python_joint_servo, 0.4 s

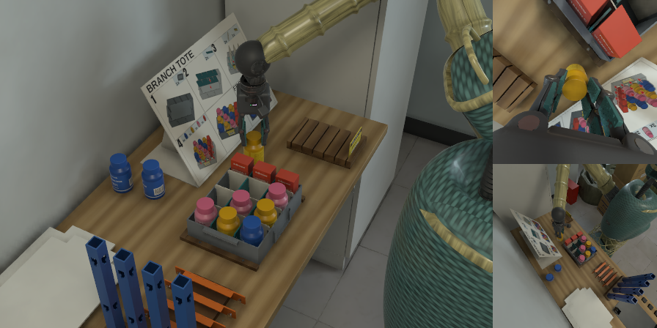R joints 134 25 49 109 -55 -64 -73, 674 -48 103, -1 0 -100, 72 69 -1, 38. Torso joints 465. Base. Camera -201 927 1187, 50 -54 -67, -74 -67 -1
arm.servo_j([2.335, 0.436, 0.852, 1.902, -0.960, -1.115, -1.275])
arm.gripper.move(0.038)
torso.move(0.465)
base.move(0.000, 0.000, 0.000)

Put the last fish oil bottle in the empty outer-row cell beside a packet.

arm.servo_j([2.379, 0.442, 0.874, 1.875, -0.907, -1.174, -1.232])
arm.gripper.move(0.034)
